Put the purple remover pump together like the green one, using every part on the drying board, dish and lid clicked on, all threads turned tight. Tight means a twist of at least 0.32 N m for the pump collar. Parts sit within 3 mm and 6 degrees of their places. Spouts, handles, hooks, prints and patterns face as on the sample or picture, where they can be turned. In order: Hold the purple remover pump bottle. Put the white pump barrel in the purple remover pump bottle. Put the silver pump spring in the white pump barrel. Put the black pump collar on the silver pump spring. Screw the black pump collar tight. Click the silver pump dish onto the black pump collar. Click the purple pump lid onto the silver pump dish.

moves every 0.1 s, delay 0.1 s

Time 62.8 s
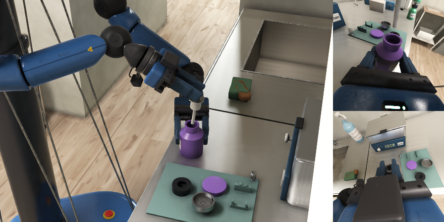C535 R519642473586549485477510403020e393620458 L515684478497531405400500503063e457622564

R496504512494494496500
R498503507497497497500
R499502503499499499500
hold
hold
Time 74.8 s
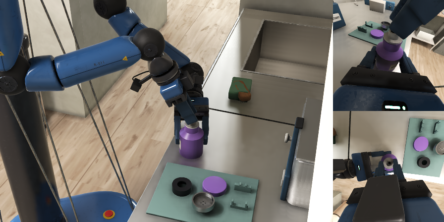C535 R515665480545589500500500400027e411623465 L515684478497531405400500503063e457622564

R500497498500497501500
R499493495499494502535
R499492491498490502500
R498494488497486503500
R497497486496484504500
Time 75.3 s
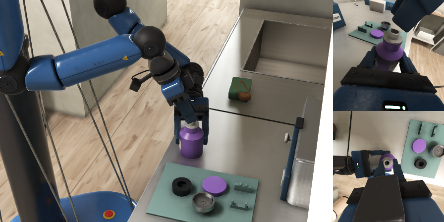C535 R515663478543590502509498400027e411623465 L515684478497531405400500503063e457622564

R498500486496484504500
R498504486496483504500
R497507486496483505500
R497509487496484505500
R498510487496484504500
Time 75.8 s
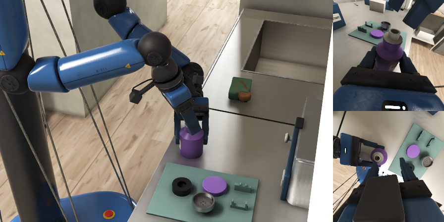C535 R513664470534594508540493409062e415623466 L515684478497531405400500503063e457622564

R497510487496484504500
R497510487495484504500
R498510487496483504500
R498511487496483504500
R497511487496484504500
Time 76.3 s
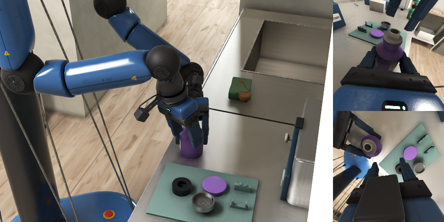C535 R512670462524597510567491427062e419623466 L515684478497531405400500503063e457622564

R497510486496484504500
R497510486496484504500
R497510486496484504500
R498510486496483504500
R498510486495483504500
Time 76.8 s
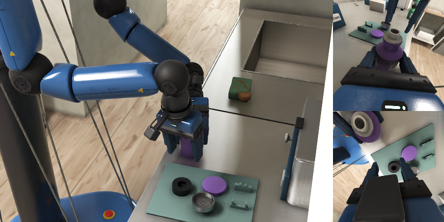C535 R510676455514599509587492452062e424623465 L515684478497531405400500503063e457622564

R498510486495484504500
R497510486496484504500
R497510486496484504500
R498509487496485504500
R499507489497488503500
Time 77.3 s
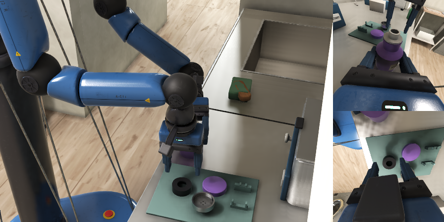C535 R509681447504600503598497483062e429623464 L515684478497531405400500503063e457622564

R499505493498492502500
R499502496499496501500
hold
R501500500
hold
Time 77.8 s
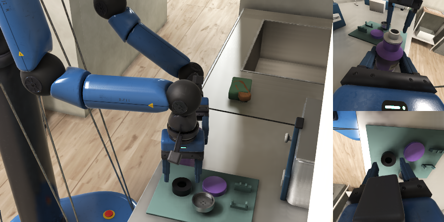C535 R508684443500600500600500496062e431622463 L515684478497531405400500503063e457622564

hold
R500500500
hold
R500504500
R500508500
R500513501499499500500
R500516501
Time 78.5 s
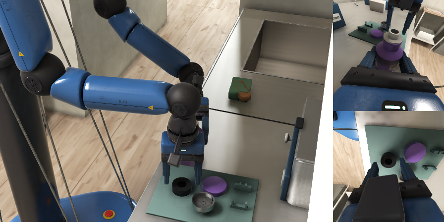C535 R508686443500600500600500497062e431622463 L515684478497531405400500503063e457622564

R499514500
R500510500
R500505500
hold
R500500500500500500460
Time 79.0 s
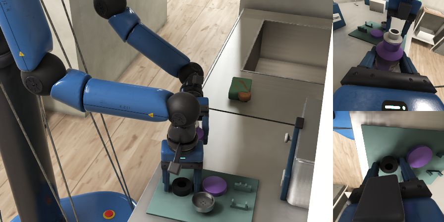C535 R508692444500600500600500497062e431622463 L515684478497531405400500503063e457622564

R500500500500500501460
R501500500500500501460
R501500500500500500460
R500500500500500500490
R500500500500500500490
R500500500500500500490
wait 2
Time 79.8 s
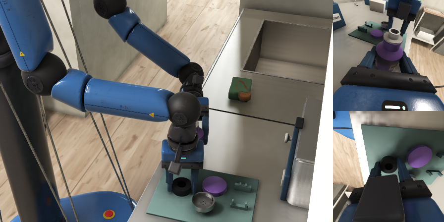C535 R508692444500600499600500497047e431622463 L515684478497531405400500503063e457622564

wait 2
R500495501
R501489503500498500500
R502481509500492500500
R504475515500487500500
R505473520500484500500
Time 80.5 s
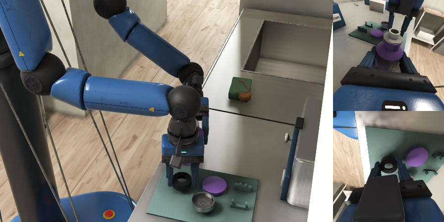C535 R508687445500600499600500503047e431622463 L515684478497531405400500503063e457622564

R505474523501483500500
R505476525501483500500
R506478527500484501500
R506479528500484501500
R507479528500483500500
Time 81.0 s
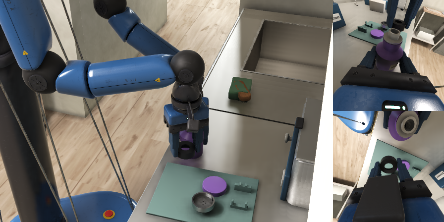C535 R511673459500600499594500534047e432622465 L515684478497531405400500503063e457622564

R506481528500483500500
R506484528501484500500
R507494528501484500500
R506504527500486500500
R504510518500491500500
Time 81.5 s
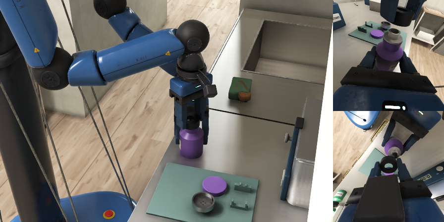C535 R514664475500600499579500562047e436622468 L515684478497531405400500503063e457622564

R502510508
R501506502501499500500
hold
hold
hold
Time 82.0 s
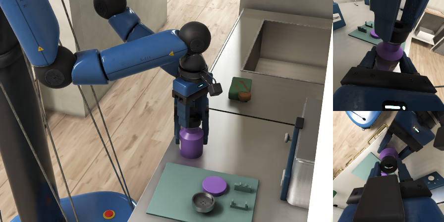C535 R515668480500600500573500569047e437621469 L515684478497531405400500503063e457622564

R500503501
R501505502
R501506501
R501506500
hold
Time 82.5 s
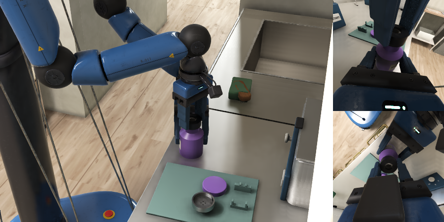C535 R515670480500600500573500568047e437621469 L515684478497531405400500503063e457622564

hold
hold
hold
R500502499499500500500
R500504499499504500500
R500503499500523500500
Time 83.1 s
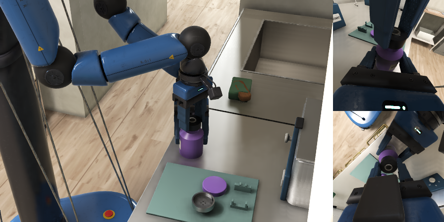C535 R515671480500600499573500568047e436621469 L515684478497530405400500503063e457622564

R500503499500544499500
R500503499500553499500
R500503499500555500500
R500503499500555499500
R500503499499555499500
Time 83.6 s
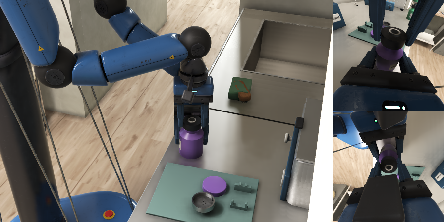C535 R515671480500600500599500489047e437621469 L515684478497530405400500503063e457622564

R500503499500556499500
R500503499500556499500
R500502499499555499500
R500502499499555499500
R500502499499555499500
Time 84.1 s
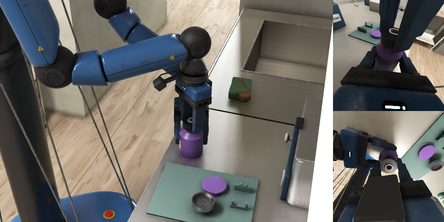C535 R515671480500600500540500409047e437621469 L515684478497530405400500503063e457622564

R500502499499555499500
R500502499499555499500
R500502499499556500500
R500502499499556500500
R500502499499555500500
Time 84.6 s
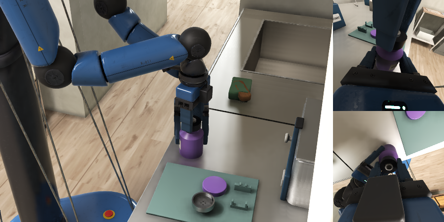C535 R515671480500600500441500420047e437621469 L515684478497530405400500503063e457622564

R500502499499555500500
R500502500499555500500
R500502500499555500500
R500502500499551500500
R500502500499532500500
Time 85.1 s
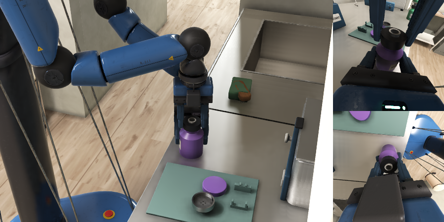C535 R515672480501600500400501510047e436621469 L515684478497530405400500503063e457622564

R500502500499512500500
hold
hold
R500502500500500500510
R500502500500500500509
hold
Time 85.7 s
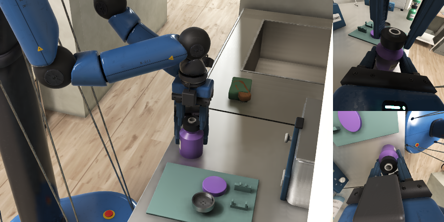C535 R515672480501600500404501529047e436621469 L515684478497530405400500503063e457622564

hold
R500500500500496500500
R500500500500477500500
R500500499499456501500
R500500499499447501500
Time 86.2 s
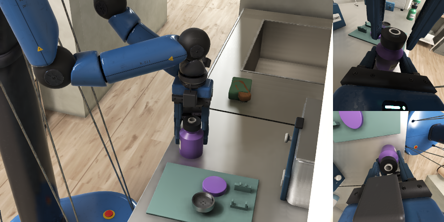C535 R515672480501600500401501514056e436622469 L515684478497530405400500503063e457622564

R501499500500446500500
R501499500500446500500
R500500500500445501500
R500500500500445501500
R500500500500446501500
